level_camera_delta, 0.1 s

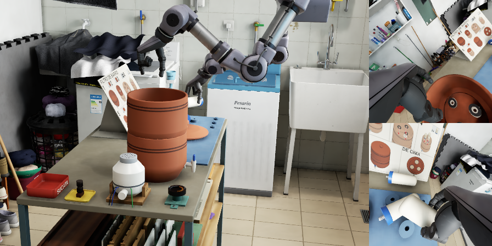R 60 650 2511, 2 98 -18, -75 14 64, 43, tips 14 18 124, 23 76 126, 5 76 125, -12 43 56, -28 40 51. L -111 364 1799, 2 100 0, 91 -1 -42, 42, tips 15 -8 125, 24 -86 126, 5 -43 74, -11 -40 66, -27 -38 60. Base. Camera 754, 1 29 96, 100 -2 0

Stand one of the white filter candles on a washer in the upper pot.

R480469455485493500485t504538487i498479495m500480494r500499501l500500500 L488496528502505498498t500500500i500501500m500499500r500500500l500500499
